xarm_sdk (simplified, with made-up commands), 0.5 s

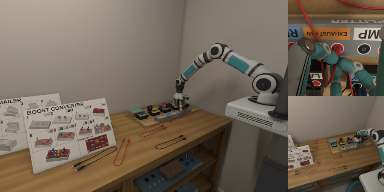R 688 -46 70, 2 -8 -100, 82 57 -3, 2, tips 0 -8 133, 101 -33 139, 6 7 133, -6 8 133, -99 -32 140. Base. Camera -197 1065 570, 75 -59 -28, -61 -79 4
arm.set_servo_cartesian([687.6, -45.8, 69.6, -178.4, 4.3, 124.9])
arm.set_gripper_position(13)
arm.move_thumb(0.0, -8.3, 132.8)
arm.move_index(101.0, -32.8, 139.3)
arm.move_middle(6.4, 6.9, 132.8)
arm.move_ring(-6.0, 7.8, 132.7)
arm.move_little(-99.3, -32.1, 140.3)
base.move(0.0, 0.0, 0.0)

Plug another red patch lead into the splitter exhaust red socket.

arm.set_servo_cartesian([685.7, -46.2, 63.6, -177.9, 3.9, 125.0])
arm.set_gripper_position(3)
arm.move_thumb(0.0, 7.5, 120.6)
arm.move_index(96.2, -31.4, 142.0)
arm.move_middle(-2.8, -4.4, 122.3)
arm.move_ring(2.6, -4.3, 122.6)
arm.move_little(-92.4, -30.3, 143.7)
base.move(0.1, 0.0, 0.0)
